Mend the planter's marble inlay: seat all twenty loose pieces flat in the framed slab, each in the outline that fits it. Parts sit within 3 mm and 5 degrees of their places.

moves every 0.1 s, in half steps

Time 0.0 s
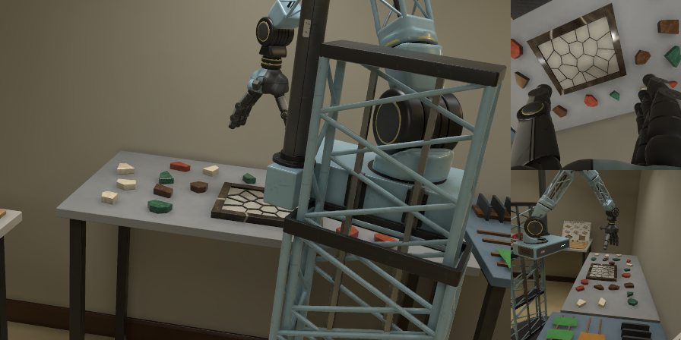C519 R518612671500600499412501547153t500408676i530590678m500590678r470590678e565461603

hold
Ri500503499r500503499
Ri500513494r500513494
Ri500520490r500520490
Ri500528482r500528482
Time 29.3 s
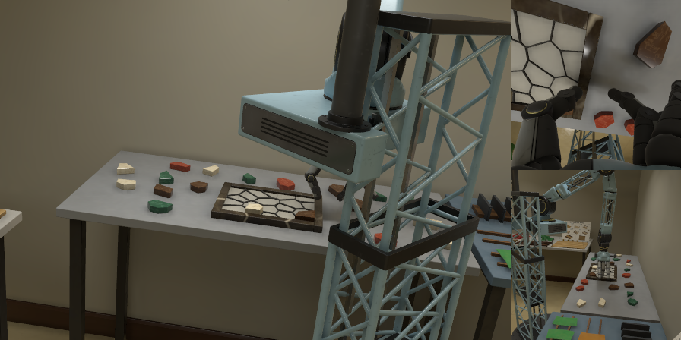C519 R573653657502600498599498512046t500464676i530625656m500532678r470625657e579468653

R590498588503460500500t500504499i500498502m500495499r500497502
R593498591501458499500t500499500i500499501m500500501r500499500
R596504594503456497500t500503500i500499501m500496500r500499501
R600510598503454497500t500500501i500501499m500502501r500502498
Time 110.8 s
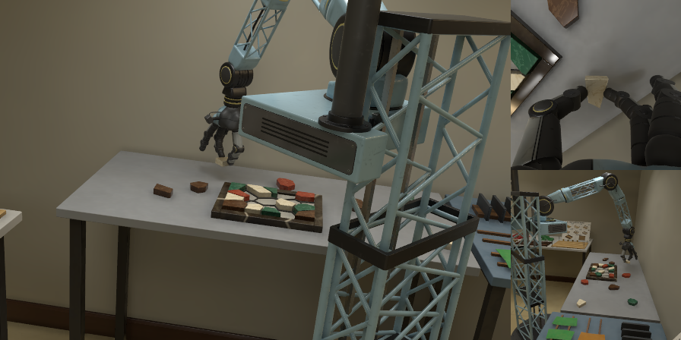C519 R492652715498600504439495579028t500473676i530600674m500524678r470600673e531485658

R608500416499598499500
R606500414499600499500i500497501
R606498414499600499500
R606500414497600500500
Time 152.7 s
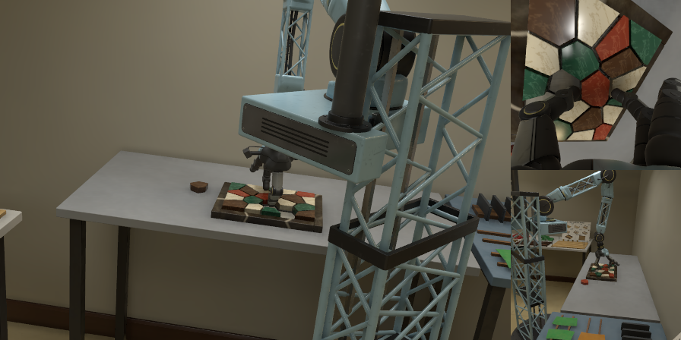C519 R527659662495597522479477595056t500459676i530618663m500538678r470618663e534476655

R500490500i500509492r500505495
R500484500i500505496r500505496
R500480500i500505496r500504496
R492480503497498500500
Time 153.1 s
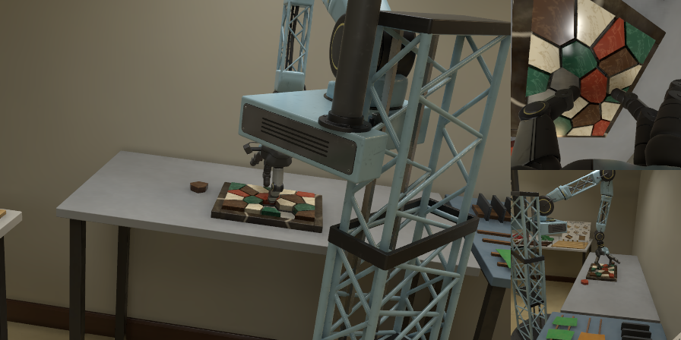C519 R527656662495597522479477595056t500459676i530624658m500538678r470623658e534473653

R475482508496496499500
R442484524494488497500
R408490535492482494500
R384498545490478493500
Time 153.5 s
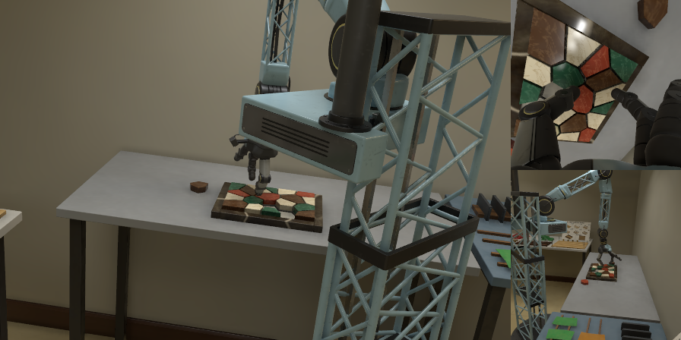C519 R513653667495599516470483594056t500459676i530623658m500538678r470625657e524469648

R374506549490474493500
R370512550489474494500
R372518550489474494500
R380520549489476497500
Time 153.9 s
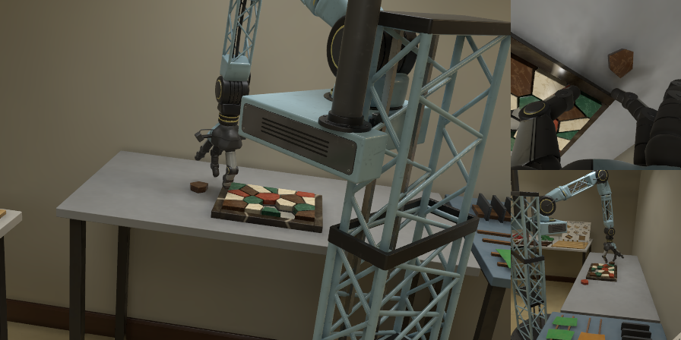C519 R487656677498600507452493587056t500459676i530623658m500538678r470625657e504475642

R395520542492478497500
R428514529494484500500
R459510515497492500500
R486504506
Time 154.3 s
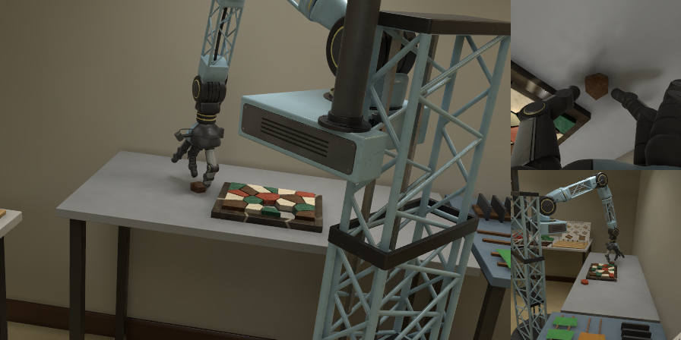C519 R473659682498600502444497583056t500459676i530623658m500538678r470625657e496483641

hold
hold
hold
R500508500
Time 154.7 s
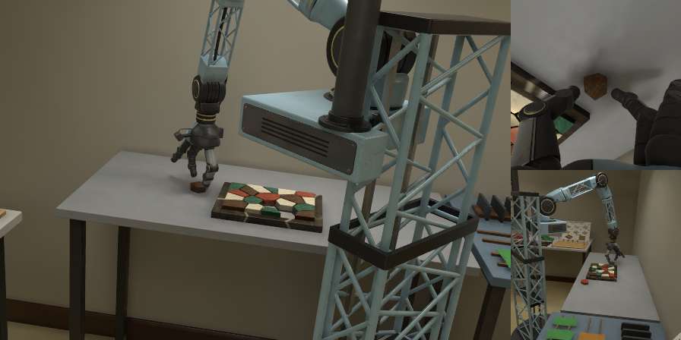C519 R473659683498600503444497583056t500459676i530623658m500538678r470625657e496483641

R500516500501498501500
R500522500
R503524500t500502500m500498500
R501520499t500505500m500495500
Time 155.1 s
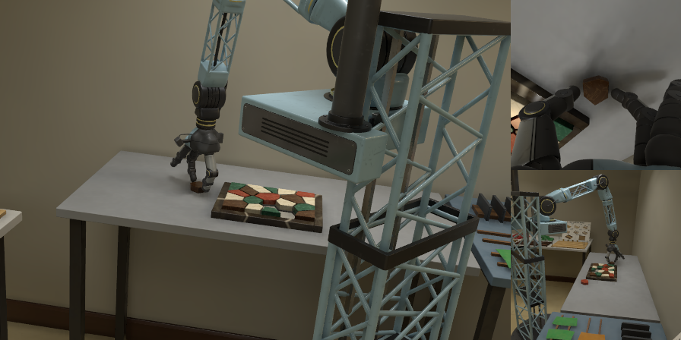C519 R473664683498600503443496582055t500460676i530623658m500538678r470625657e496486643

R500512500t500509500m500491500
R499504501t500511500m500489500
Rt500508500m500493500
Rt500501499i500501499m500496499r500498502
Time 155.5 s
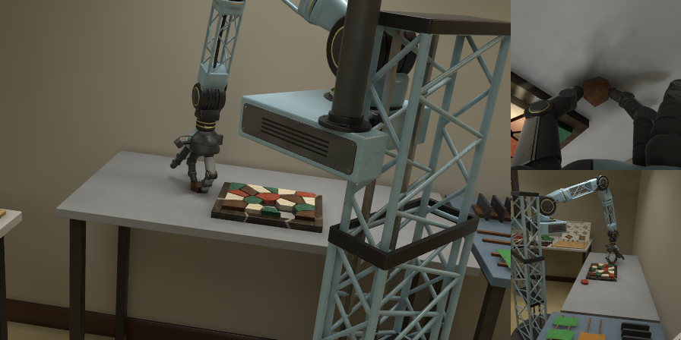C519 R473665683497600503443496582044t500466677i530623658m500533679r470625657e496487643

Rt500503498i500497502m500491497r500494505
R500500500t500505498i500493506m500488496r500493506
R500490500t500507498i500491507r500492506
R500478500t500509498i500493505m500488497r500492506
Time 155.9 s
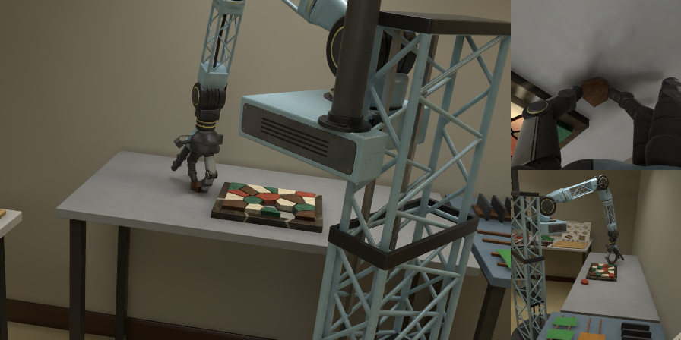C519 R473664683497600503443496582043t500465676i530614666m500531678r470617663e496487643

R500462500i500494504r500492506
R501454499i500493504r500492505
R510452493500498500500i500493505r500492505
R521456487500494500500i500492505r500492505
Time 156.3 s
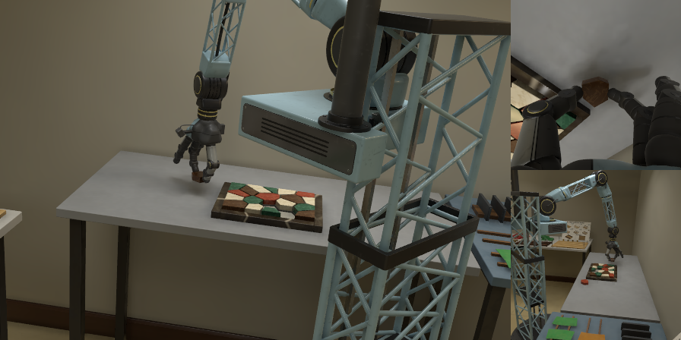C519 R474655682497600504442495582043t500465676i530607671m500531678r470607669e497479641

R548466472501488504500r500492505
R577478455503482506500i500500499r500492505
R599490441504476507500i500500499r500492504
R606498434504474510500i500498501
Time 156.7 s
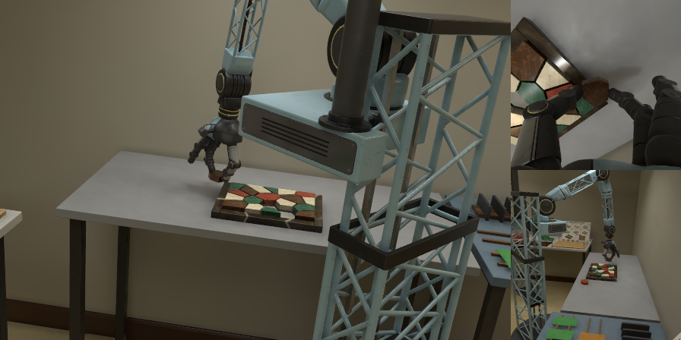C519 R490651672492600506432490572043t500465676i530603672m500531678r470598675e511470643

R608502433504472510500i500494503
R611504433506472509500i500494503r500497501
R611506433507472507500
R608508433507472507500i500497501
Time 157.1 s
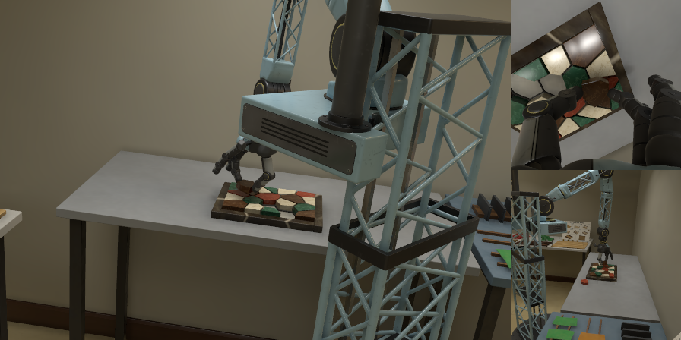C519 R513652658484598509419482556043t500465676i530597675m500531678r470594676e533468650

R602508438507474507500
R589508445506478506500
R561506462503486503500
R533504479500492503500
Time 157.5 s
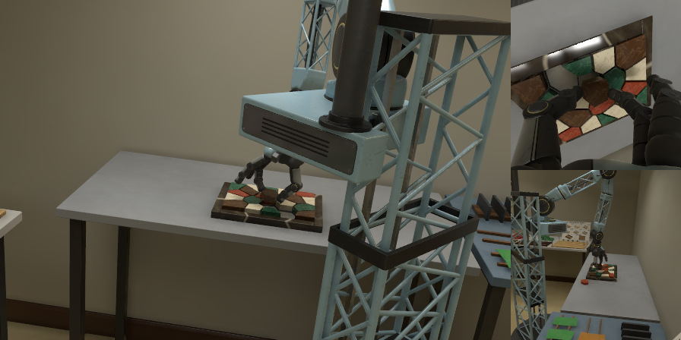C519 R528653648479597510413477543043t500465676i530595676m500531678r470594676e549470655

R513502493
hold
R499500499
hold
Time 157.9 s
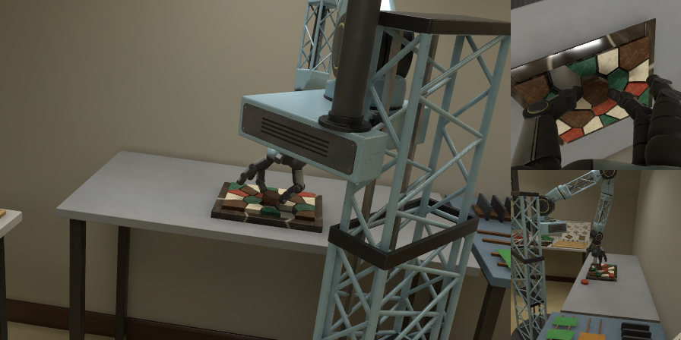C519 R529653648478597509413476543043t500465676i530595676m500531678r470594676e552471655

R500500500
R499504501
R497510500
R497516500
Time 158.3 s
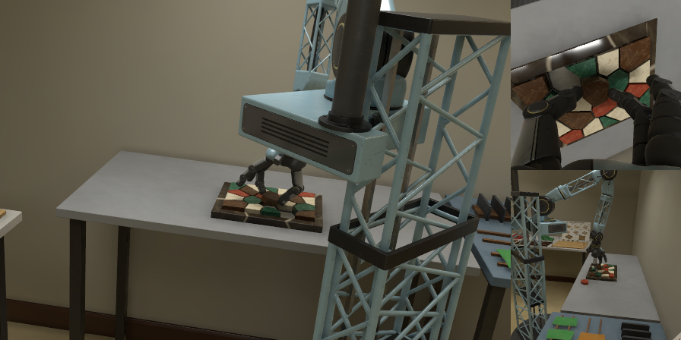C519 R529655647479597509413477543043t500465676i530595676m500531678r470594676e551472656

R499518501
R501518501
R501516499t500506499i500499500m500491498
R501510499t500502500i500499500m500497500
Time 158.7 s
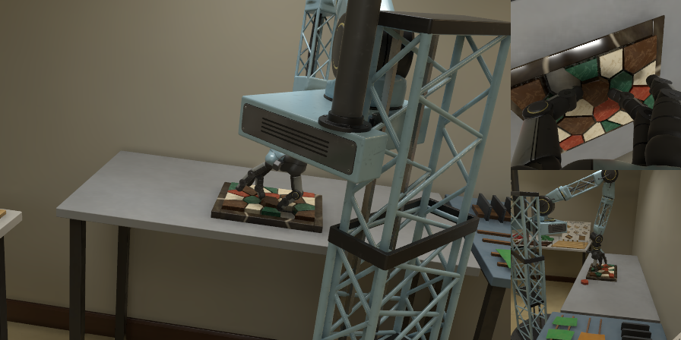C519 R529658648479597509413477543043t500465676i530595676m500532678r470594676e550476658

R500504500t500499500i500501500m500501500
R500502500i500501500
R500502500t500499500
Rt500497500i500508496m500503500r500509496
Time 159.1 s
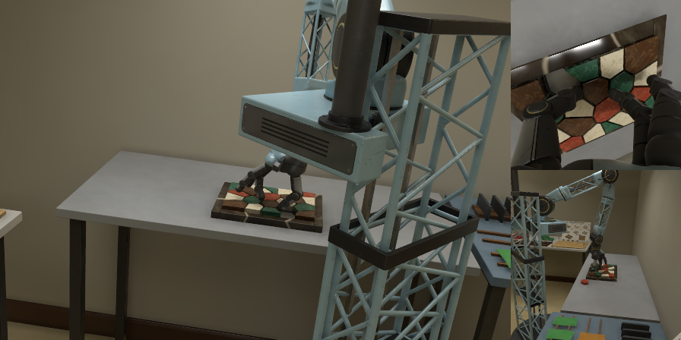C519 R529659648479597509413477543045t500464676i530596676m500532678r470594676e550477658

Ri500517491r500519489
Rt500498500i500517490m500503500r500520489
Ri500516489r500518488
Ri500512491r500513490
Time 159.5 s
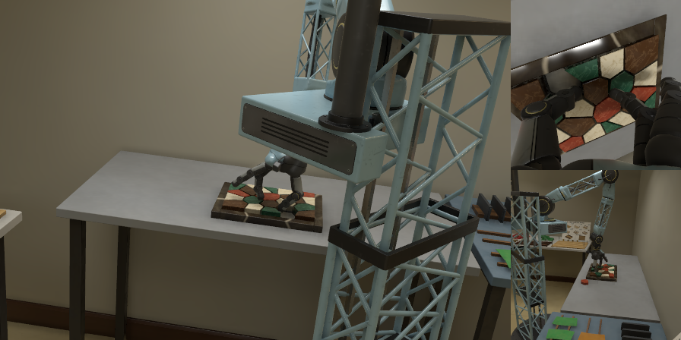C519 R529659648479597509413477543050t500462676i530615665m500535678r470617664e550477658

R499496499i500511491r500509493
R499490499r500506495
R500484500
R503480500t500498500i500502498m500502500
